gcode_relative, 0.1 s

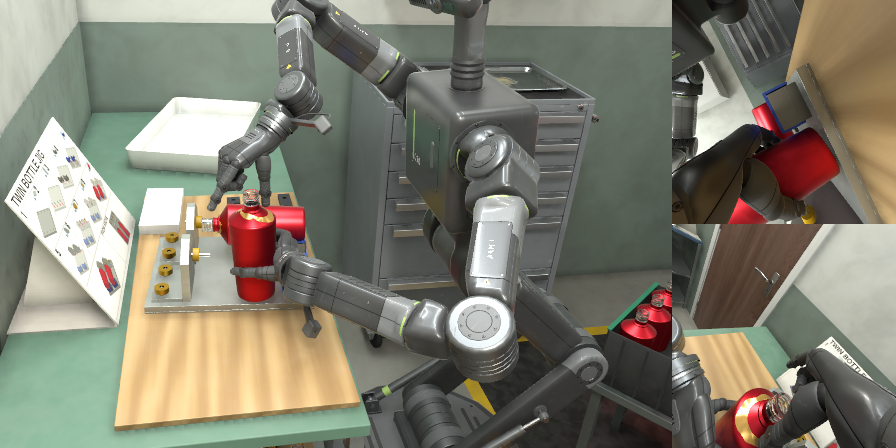R 467 96 228, 18 10 -98, 86 46 21, 71, tips 15 -11 123, 16 105 124, 6 44 74, -10 41 66, -22 39 59. L 445 80 94, 73 -62 -28, 66 75 4, 67, tips 14 -1 124, 20 -83 126, 4 -83 125, -13 -83 121, -28 -88 109. Base. Camera 554 1194 762, -21 -86 -46, -98 21 5

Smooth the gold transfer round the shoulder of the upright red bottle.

T1 G91 G1 X-0.3 Y0.2 Z-1.9 A0.0 B0.0 C0.0 S71.2
T2 G91 G1 X0.0 Y0.0 Z0.0 A0.0 B0.0 C0.0 S52.7
